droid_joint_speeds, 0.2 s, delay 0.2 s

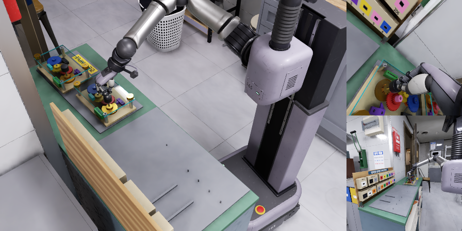R joints 143 58 22 99 -95 -38 47, 551 -324 103, 0 0 -100, 99 -15 0, 0, tips 12 35 104, 19 40 105, 6 41 105, -8 34 53. Torso joints 657. Base. Camera 845 648 1054, -35 -58 -74, -85 52 0

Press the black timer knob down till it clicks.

[-0.04, -0.01, -0.01, -0.02, -0.01, 0.04, 0.01, 1.00, -0.001, 0.014, -0.004, 0.000, 0.000, 0.000, -0.002, -0.006, -0.001, 0.000, 0.000, -0.008, -0.001, 0.000, 0.000, 0.00]
